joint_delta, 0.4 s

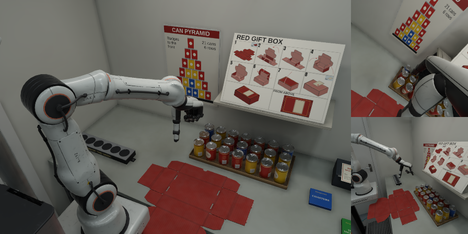R joints 21 -11 127 16 36 -48, 527 -109 280, 0 0 -100, 100 0 0, 97, tips 21 -16 175, 22 143 178, 9 62 113, -15 57 99, -31 53 98. Torso joints 525. Base. Camera -332 -517 1011, 72 38 -58, 42 -90 -6

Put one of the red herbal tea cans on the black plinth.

R501504498501498500491t500508501i500493500m500499493r501501495l500502488 B500500500
